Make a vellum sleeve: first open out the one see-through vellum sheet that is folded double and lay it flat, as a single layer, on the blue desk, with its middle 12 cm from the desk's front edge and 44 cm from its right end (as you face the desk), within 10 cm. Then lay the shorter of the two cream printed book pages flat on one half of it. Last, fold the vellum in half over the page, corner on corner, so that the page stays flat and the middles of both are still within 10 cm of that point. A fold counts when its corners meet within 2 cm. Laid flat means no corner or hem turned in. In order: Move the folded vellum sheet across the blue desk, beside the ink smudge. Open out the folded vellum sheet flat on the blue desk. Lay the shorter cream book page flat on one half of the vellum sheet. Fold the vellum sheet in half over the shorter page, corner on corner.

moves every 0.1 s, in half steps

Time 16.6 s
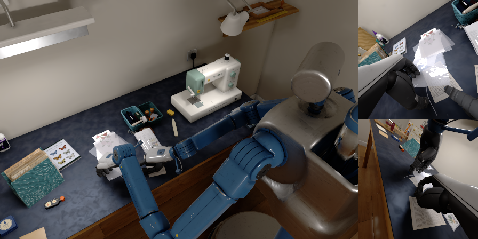C545 R466834486479598504404479517000t546611634i541657672m508557591r486553584l469554577e602774543 L421824477508600495584491447083t522486677i530381678m506381678r482380673l461377656e495789369

R503502500i500497501
L504504499
hold
Ri500496502
Lm499499500
hold
Ri500496502
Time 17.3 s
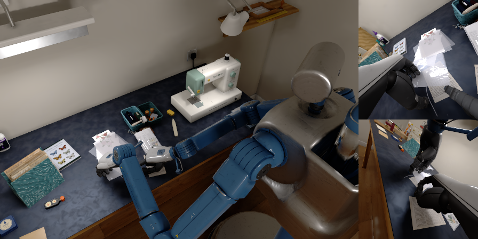C545 R466834486478598504404478518000t546611634i541657672m508557591r486553584l469554577e602774543 L422824477508600495585491447084t522486677i530381678m505381678r482380673l461377656e495789369

L497504494
Ri500495502 L482504484
Ri500495501 L462504467
L445504453
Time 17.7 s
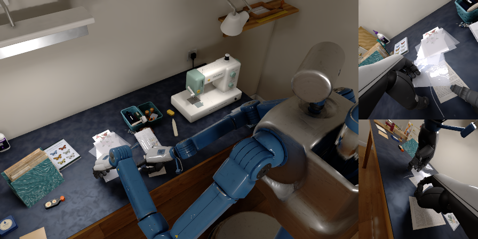C545 R466834486478598504404478518000t546611634i541656672m508557591r486553584l469554577e602774543 L417824473508600495584491447084t522486677i531381678m505381678r482380673l461377656e494788367

L436504440499498499500i499498500
L437504433499496499500
L444504426
L463502419499496499500
